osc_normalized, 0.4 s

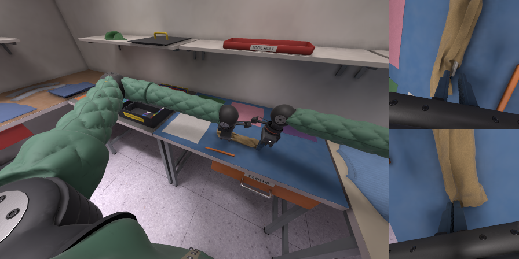R 676 -84 777, 0 14 -99, 100 0 0, 2. L 670 76 800, 45 -7 -89, -90 -4 -44, 18. Base. Camera 139 35 1282, 69 31 -65, 41 -91 0

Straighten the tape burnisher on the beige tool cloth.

[0.000, 0.000, 0.000, 0.000, 0.000, 0.000, 1.00, 0.042, -0.007, -0.086, 0.006, -0.033, 0.004, 0.73, 0.000, 0.000, 0.000]
